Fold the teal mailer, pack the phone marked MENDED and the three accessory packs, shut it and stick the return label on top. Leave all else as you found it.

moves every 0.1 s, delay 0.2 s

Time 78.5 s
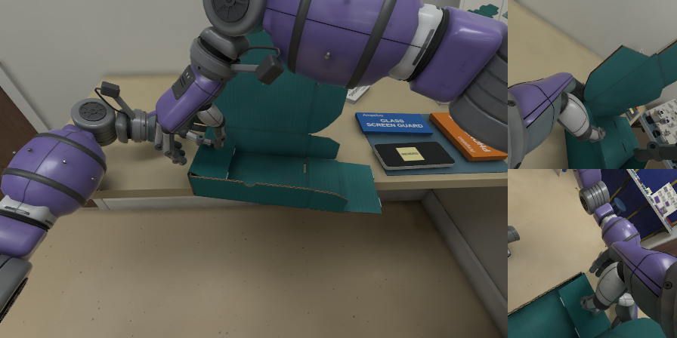C547 R477571327507599515405511472050t514515624i521580625m504579625r488580622e562528299 L481582350590521462466480408051t516486624i521421626m504421626r488420622e416578273 E500547

R497500503498519505500 Lt484497498
R497500503498519505500
R497502503499517505500i500499500
R497509502499515504500e508499498 Lt484497498
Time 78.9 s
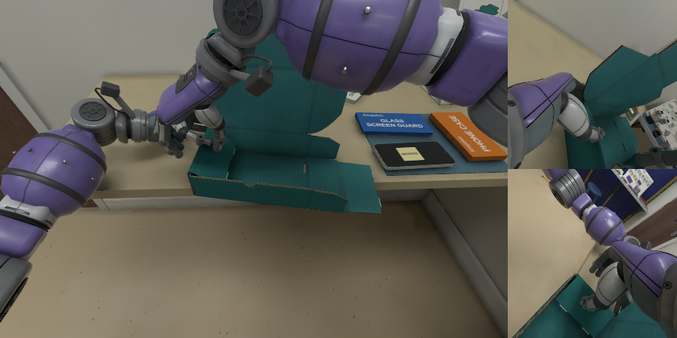C547 R476571327504599511400504498050t514515624i521580625m504579625r488580622e566528298 L481582350590521462466480408051t516486624i521421626m504421626r488420622e416578273 E500547

R497516501499511503500t501503500i500496500m500497500r500497500 Lr500502500
R498519500499506502500t501505500i500498500m500499500 Lm501502500
R500520500500502502500t500501500i501500500r500498500 Lm501502500
R502519500500500503500t500504500i500496500m500496500r500496500 Lm501502499
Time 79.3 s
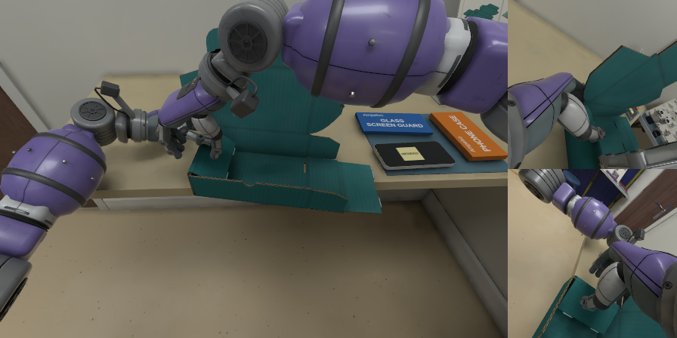C547 R475576328501600509401500514045t515517624i521577625m504577625r488578622e568529297 L481582350590521462466480408051t516486624i521421626m504421626r488420622e416578273 E500547

R502516500t500508499i500495500m500497500 Lt484497498
R501508500t500499500i500499500m500500501r500499500 Lm500501499
Rt500501500i500499500m499500500r500499500
Rt501509498i500494499m500496499 Lt483496497
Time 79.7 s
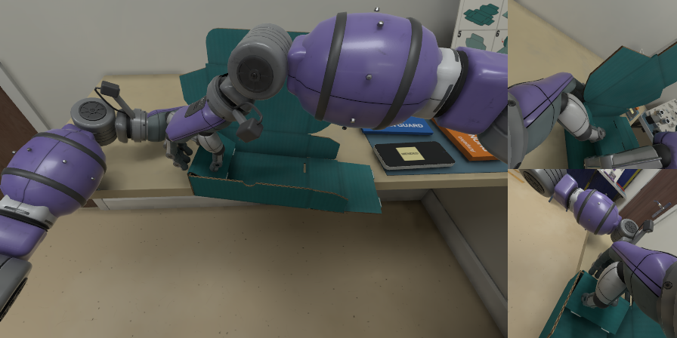C547 R475581328498600509401497515037t515522624i521573625m504575625r488574622e569533297 L481582350590521462466480408051t515486625i521421626m505421625r487420622e416578273 E500547

Rt500499500i500499500m500499500
R500502501500500501500t500498500r500499500
R501508501501499504500t500498501i500501500m500501500r500498500 Lr500501499
R502513500501499506500t500508499i500495499m500498499r500497500
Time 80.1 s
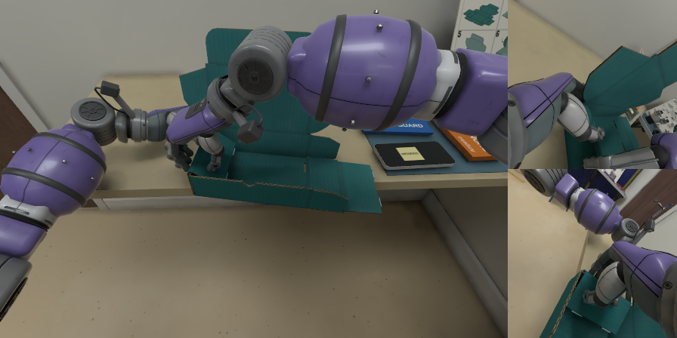C547 R475582328498600509401496514036t515522624i521572625m504574625r488574622e570534297 L481582350590521462466480408050t515486624i521421626m504421625r487420622e416578273 E500547

R503514500501499506500t500498501i500498500m500497500
R501514499501499506500t500502500i500499500m500499500r500496500 Lt484497498m499501501r500501500
R501514500501500506500t500502500
R501513501501500506500t501506499i500498500m500499500r500497500 Lt485497498
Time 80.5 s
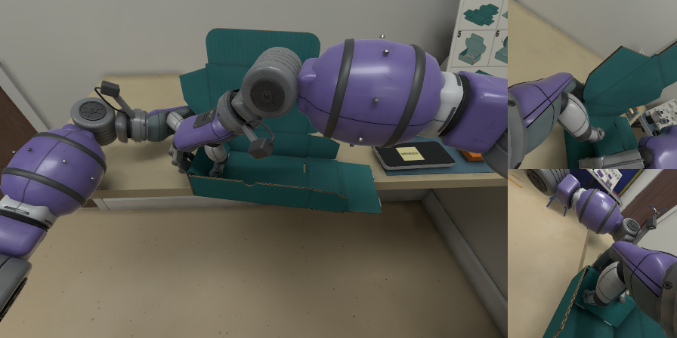C547 R475586327490599511401489513032t515524624i521570625m504572625r488571622e573538296 L481582350590521462466480408050t514486624i521421626m504421625r487420621e416578273 E500547

R500508501500500504500i500497500m500498500r500498499 L500505500498500501500
R499505501t500505499i500496500m500497500 L500503501495499502500
R498503501500500501500t500505499i500496499r500498499 L500500502494499502500
R498503501500500501500t500506499i500496499m500497500 L499500502495499502500t489496498m500502499r500502501
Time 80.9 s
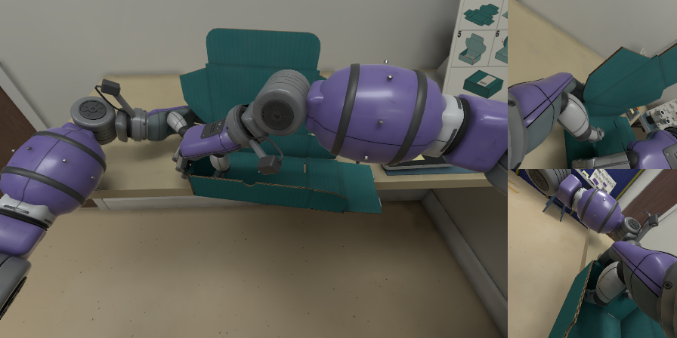C547 R475590327484598512402482513026t515528623i521568625m504571625r488569621e576543294 L481581350590521462467476409051t511486624i521421626m504420626r487420621e415577273 E500547

R498503501500500501500t501507499i500495499
R498503500500500501500t501508498m500497499 Lt495496499
R498503500500500501500t501509498i500493499m500497499r500498500e500499500 Lt497496500m501501500r501502500
R499503501500500501500t501510498i500492498m500497499 Lt499496500
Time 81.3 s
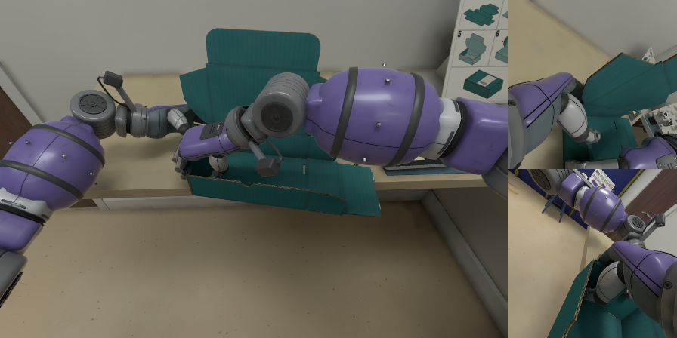C547 R475590328482598512403481513022t515530623i521567625m504568625r488568621e576544293 L481581350590521462469471410050t507486624i521421626m503421625r487420622e415576274 E500547

R499503501500499501500t501511497i500491498m500497499 Lt501496500m501500500
R499504500500499501500t501512497i499490498m500496499r500497499 Lt502496500r500502499
R498504500500500502500t501513496i499490497 Lt502496500
Rt501514496i499489497 Lt502497500m499499500
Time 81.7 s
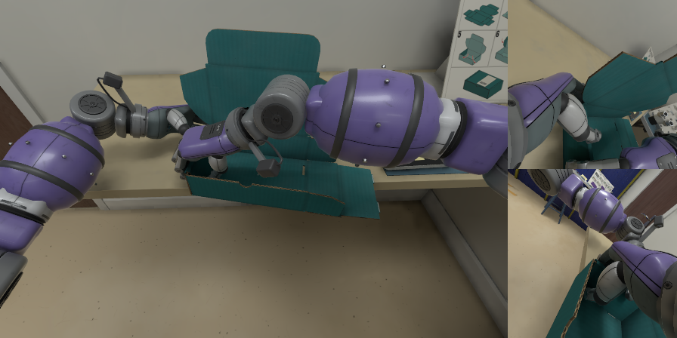C547 R474590328481597512403479512022t516531623i521567625m504568625r488568621e576544293 L481581350590521462468471410050t509486624i521421626m505421625r488420622e415576274 E500547

Rt501516496i500489497m500496499 L500500500t503498500
Lt503499500
Rt501517495i500488497 Lt503500500
Rt501518494i500487496m500495498 Lt502502500
Rt501519493 Lt502503500
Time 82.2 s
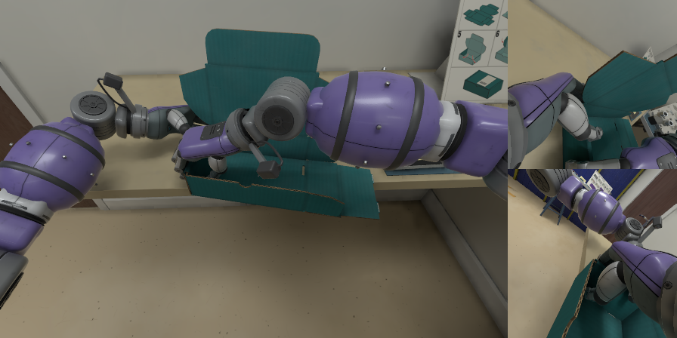C547 R474590328479597512403478512020t516532623i521566625m504567625r487567621e576545293 L481581350590521462468471410047t513483624i521421626m504421625r488420621e415576274 E500547

Rt501520493i499486496r500497500
Rt501520492i499485495m501494498
hold
Rt502522492i500483494m501492498r501495499
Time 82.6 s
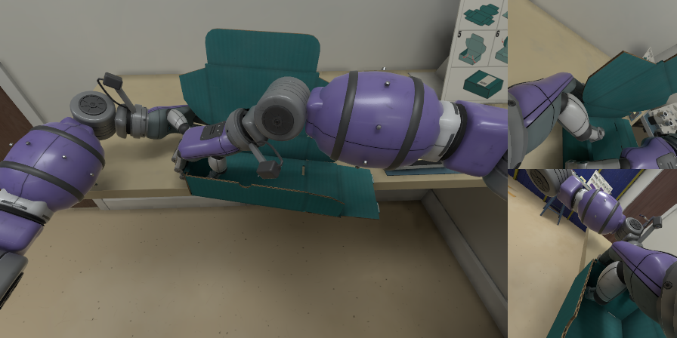C547 R474590328479597512403478512018t515533623i521566625m504566624r487567621e576545293 L481581350590521462468471410050t515485624i521421626m504421625r488420621e415576274 E500547

hold
Ri499483495m500493498r501495499
Rt502516493i499485495m500494498r500498500
R501502501t502516493r500498500
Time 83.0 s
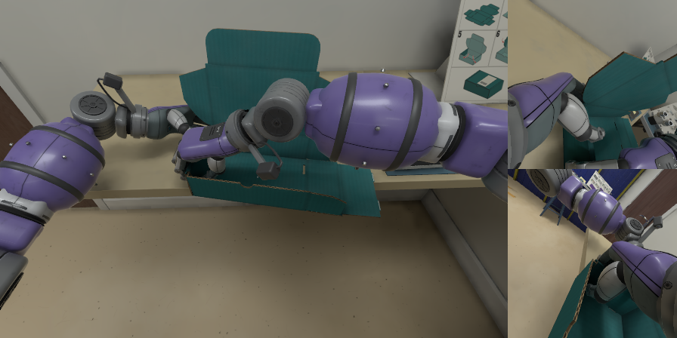C547 R474591327479597512403477512005t516541621i521560623m505561623r488563621e576545293 L481581350590521462468471410050t515486624i521421626m504421625r488420621e415576274 E500547

R502503501t502517493i500484494m500494498r500498499 Lr499501501
Rt502518492m500494498r500497499
hold
hold
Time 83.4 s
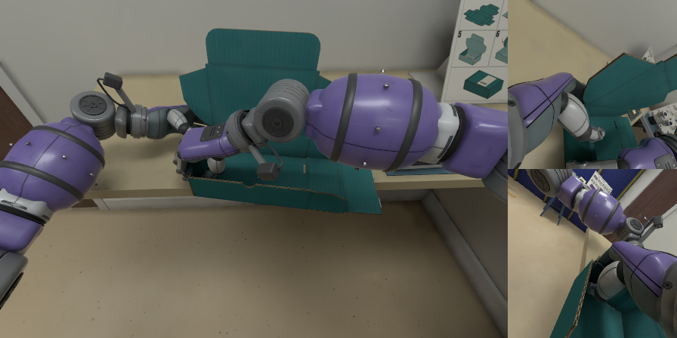C547 R474591328479597512403477512004t515541621i522560624m505561623r488562621e576545293 L481581350590521462468471410050t515486624i521421626m504421625r487420622e415576274 E500547

L499502498503500499500
Ri498483494m500493498 L499504496507501497500r501501499
L499506496508502497500
L500507497506502497500
